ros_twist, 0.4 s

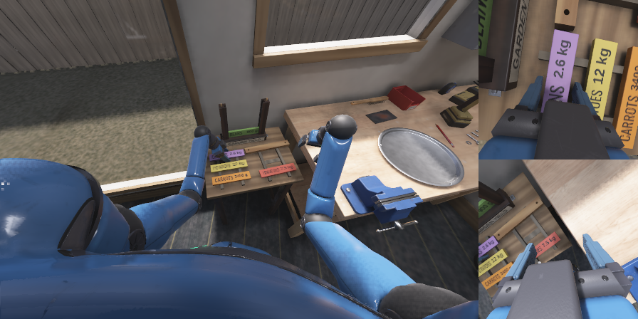R 599 -192 226, 43 2 -90, 1 -100 -2, 94. L 605 210 23, 19 -41 -89, -91 -42 0, 60. Camera 100 16 763, 55 13 -83, 23 -97 0

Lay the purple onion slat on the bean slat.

right_twist: {linear: {x: 0.000, y: 0.000, z: 0.000}, angular: {x: 0.00, y: 0.00, z: 0.00}}
right_gripper: {position: 0.094}
left_twist: {linear: {x: 0.001, y: 0.000, z: -0.002}, angular: {x: 0.00, y: 0.00, z: 0.00}}
left_gripper: {position: 0.034}
